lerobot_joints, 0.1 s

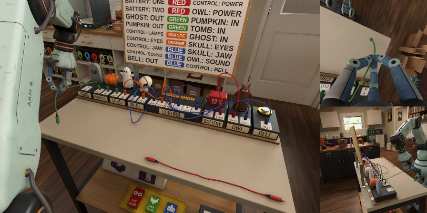R joints -34 33 70 12 81 -52, 397 355 148, -35 13 -93, 14 99 9, 0, tips 0 -5 147, 5 5 146, -6 4 147. Torso joints 201. Base. Camera -41 -224 491, 77 30 -56, 36 -93 0
{"j1.pos": -33.5, "j2.pos": 33.4, "j3.pos": 70.2, "j4.pos": 12.2, "j5.pos": 81.2, "j6.pos": -52.3, "grip.pos": 0, "thumb_x.pos": 0.0, "thumb_y.pos": -4.6, "thumb_z.pos": 147.2, "index_x.pos": 5.3, "index_y.pos": 4.9, "index_z.pos": 146.5, "middle_x.pos": -6.3, "middle_y.pos": 4.5, "middle_z.pos": 147.2, "t1.pos": 201.1, "forward.pos": 0.0, "left.pos": 0.0, "turn_left.pos": 0.0}

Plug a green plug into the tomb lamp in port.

{"j1.pos": -31.8, "j2.pos": 36.1, "j3.pos": 66.3, "j4.pos": 6.2, "j5.pos": 92.3, "j6.pos": -66.1, "grip.pos": 2, "thumb_x.pos": 0.0, "thumb_y.pos": 7.4, "thumb_z.pos": 140.6, "index_x.pos": -8.0, "index_y.pos": -4.5, "index_z.pos": 137.2, "middle_x.pos": 9.2, "middle_y.pos": -4.8, "middle_z.pos": 137.4, "t1.pos": 201.1, "forward.pos": 0.0, "left.pos": -0.1, "turn_left.pos": 0.0}
